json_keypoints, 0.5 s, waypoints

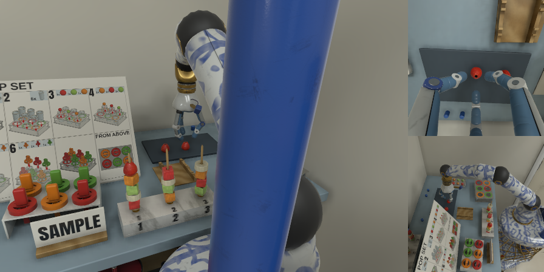R 625 -84 70, 0 -1 -100, 49 87 -1, 39, tips 0 -28 147, 24 13 147, -24 14 147. Base. Camera -178 248 438, 82 -41 -40, -43 -90 5
{"arm": {"points": [625.2, -83.1, 189.8, 610.5, -110.0, 70.1, 639.3, -58.5, 69.5], "thumb": [0.0, -27.8, 146.8], "index": [23.6, 13.4, 146.7], "middle": [-24.1, 13.8, 146.5]}, "base": [0.0, 0.0, 0.000]}

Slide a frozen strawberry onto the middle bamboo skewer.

{"arm": {"points": [624.4, -82.9, 148.3, 611.0, -110.1, 28.5, 639.9, -58.6, 28.1], "thumb": [0.0, -28.0, 146.9], "index": [23.9, 13.6, 146.8], "middle": [-23.7, 13.3, 147.2]}}
